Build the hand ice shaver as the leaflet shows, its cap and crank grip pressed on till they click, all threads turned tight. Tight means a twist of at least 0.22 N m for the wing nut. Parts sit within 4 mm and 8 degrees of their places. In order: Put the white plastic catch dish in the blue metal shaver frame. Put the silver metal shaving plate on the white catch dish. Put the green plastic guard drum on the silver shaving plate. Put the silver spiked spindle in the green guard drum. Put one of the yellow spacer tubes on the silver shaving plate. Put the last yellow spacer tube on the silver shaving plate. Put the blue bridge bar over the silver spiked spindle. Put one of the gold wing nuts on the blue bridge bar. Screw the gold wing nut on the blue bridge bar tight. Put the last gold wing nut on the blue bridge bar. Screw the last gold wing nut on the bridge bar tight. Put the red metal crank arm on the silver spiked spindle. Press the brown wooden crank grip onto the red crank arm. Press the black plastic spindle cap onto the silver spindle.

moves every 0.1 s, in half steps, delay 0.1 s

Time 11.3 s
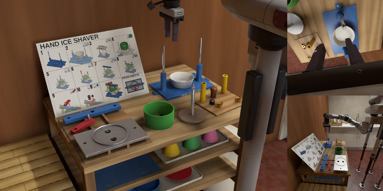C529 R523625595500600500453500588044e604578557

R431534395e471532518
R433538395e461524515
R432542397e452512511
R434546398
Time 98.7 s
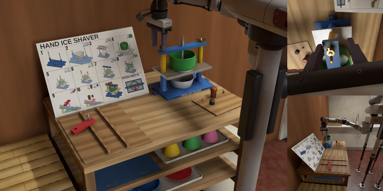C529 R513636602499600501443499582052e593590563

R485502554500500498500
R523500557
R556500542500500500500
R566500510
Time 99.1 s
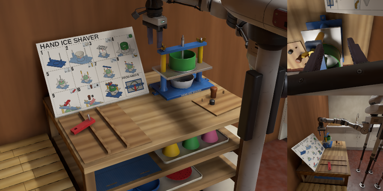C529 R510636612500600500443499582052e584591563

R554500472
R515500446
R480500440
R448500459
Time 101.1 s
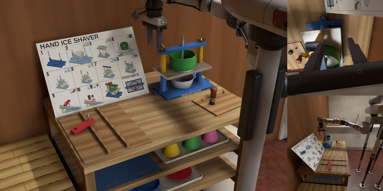C529 R509637612499600500443500582052e584592563

R558500475
R519498447
R482498438
R449500457
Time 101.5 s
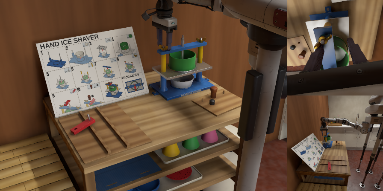C529 R518637608499600501443499582051e595591562

R431502486
R445502524
R477502552
R519502558
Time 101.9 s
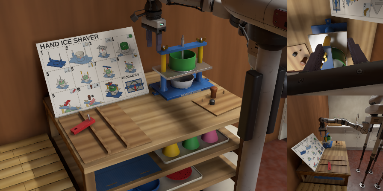C529 R507637606500600500443500582052e586591563

R553502546
R565500513
R557500479
R522498450
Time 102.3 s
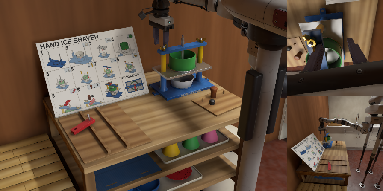C529 R516637612499600500443499582051e589592563

R484498439
R449500455
R432500482
R472502495
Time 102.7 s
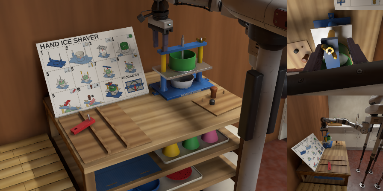C529 R512637602499600501443499582052e594590563

R539502493
R561498494
R534498496
hold
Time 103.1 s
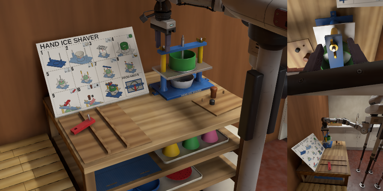C529 R517637601499600501443499582052e597590562

hold
R500500500500500500460
R500500500500500500460
R500500500500500500460
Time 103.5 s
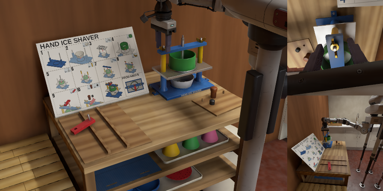C529 R517637601499600500443499582052e597590562

hold
hold
R500500500500500500460
R500500502500500500473
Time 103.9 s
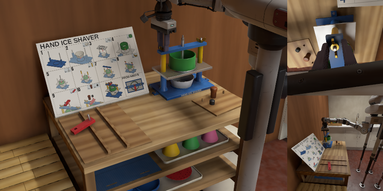C529 R517637601499600500443499582020e597590562

hold
hold
hold
hold
R500500502502524500500
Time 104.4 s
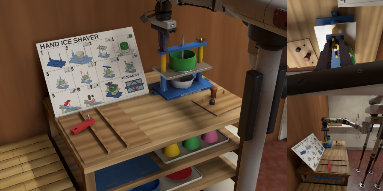C529 R517637601500600500443500582017e597590562

R500500502502556500500
R500500502502578500500
R500500502500584500500
R498500501500584500500
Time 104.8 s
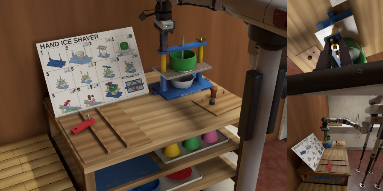C529 R517637601500600501479499598017e598589562

R498500501502582500500
R500500502502584500500
R500500502500584502500
R500498502500570502500
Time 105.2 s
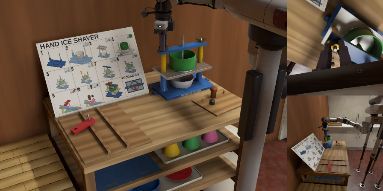C529 R517637601500600501537499593016e597586561

R500500500500490500500
hold
hold
hold
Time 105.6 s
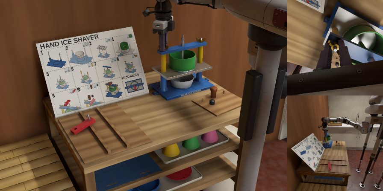C529 R517637601500600501541500591016e597586561

hold
R500500500500498500516
hold
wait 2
R500498500500500500504
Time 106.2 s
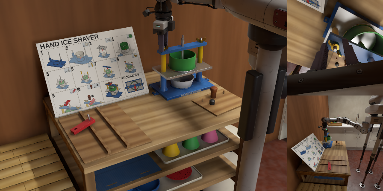C529 R517637601500600501540500592032e597586561

R500488500
R500476500
R495458495500496500500
R489448487500494500500
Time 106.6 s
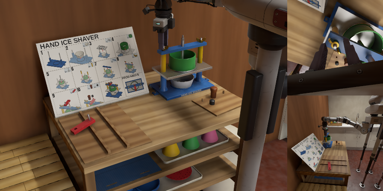C529 R517634601500600501540500592036e597585560

R469456468499490498500
R447478448499484498500
R425504428499478498500
R417522418497472495505
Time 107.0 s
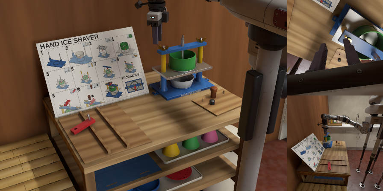C529 R509627593501600500531500595036e592581560

R413536415497466495500
R413542415497462495500
R415546416497460495500
R417550416498458493511
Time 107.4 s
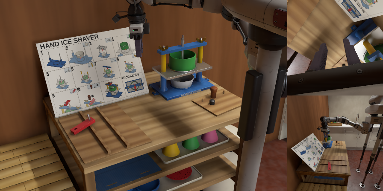C529 R491634575505600499507501600040e578583560

R417552418499456494500
R417552418499456494500
R418552421499458496500
R420554421499458494505
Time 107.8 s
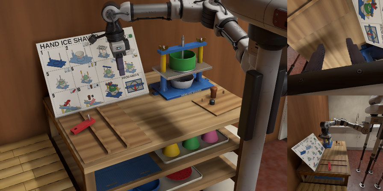C529 R473645558510599500475502597047e559588558

R418556421501460494500
R419556419501462494500
R418554421501464496500
R420554423501468496500
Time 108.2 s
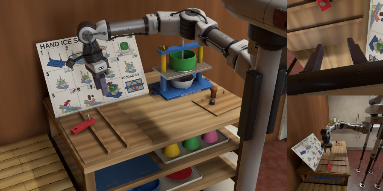C529 R456657542514599504449504586052e539595550

R427548429500474498500
R437540438502480499500
R455528456502488499500
R472516473500494500500
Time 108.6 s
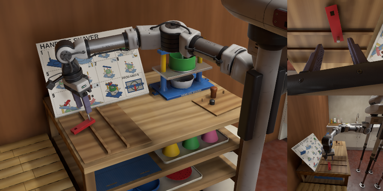C529 R441666527515599508434504575052e522602538

R487506487
hold
hold
hold
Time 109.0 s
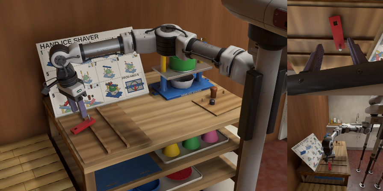C529 R438667525515599508433505574052e518604534

R499516504
R500532508501500502500
R502554511
R503564511501502502500
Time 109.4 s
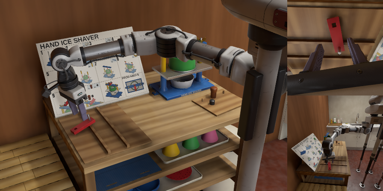C529 R438672526514599508433503574052e518605534

R504560507501502502500
R503542505
R501520502
hold
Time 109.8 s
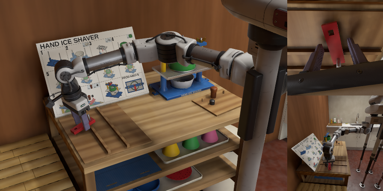C529 R439683527513599509434502575052e519611536

R500500500
R500500500500500500460
R500500500500500500460
R500500500500500500460
hold
R500500500500500500460
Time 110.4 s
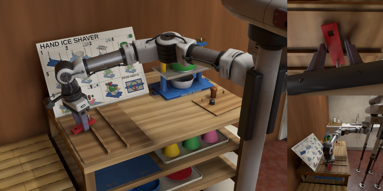C529 R439683528513599509434502575033e519611536

hold
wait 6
R500486500
R501470502500502500500
R507440506500508502500
